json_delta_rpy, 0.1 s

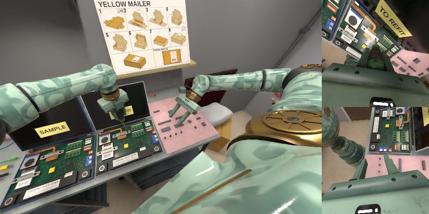R 333 -295 164, 0 71 -71, 100 -1 0, 49. L 500 -83 180, -2 0 -100, 20 -98 -1, 33. Base. Head -36 46. Camera 112 -48 586, 56 -41 -72, -59 -81 0

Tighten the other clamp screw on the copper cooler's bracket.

{"left": {"position": {"x": 0.4, "y": -0.1, "z": -3.8}, "rotation": {"roll": 0.1, "pitch": 0.0, "yaw": 0.4}, "grip": 0.21}}
